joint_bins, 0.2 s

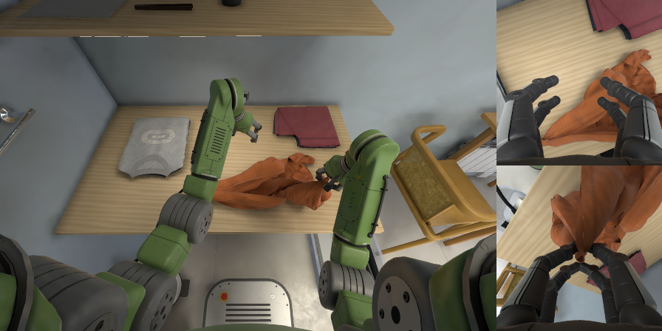R joints 14 -22 54 98 124 151 61, 456 -267 172, 27 4 -96, 67 71 22, 0, tips 19 -5 148, 18 11 148, -18 4 146, -18 -5 146. L joints -17 11 51 60 141 121 -136, 630 14 214, 37 -16 -92, -39 -92 0, 62, tips 18 39 146, 18 -39 147, -18 -39 147, -18 39 147. Torso joints 724. Base. Head 0 56. Camera 104 -1 779, 56 0 -83, 0 -100 0

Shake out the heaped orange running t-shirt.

129 128 132 127 127 131 125 0 128 128 128 128 128 128 128 128 128 128 128 128 117 140 119 118 136 116 119 127 128 128 128 128 128 128 128 128 128 128 128 128 128 128 128 128 128 128
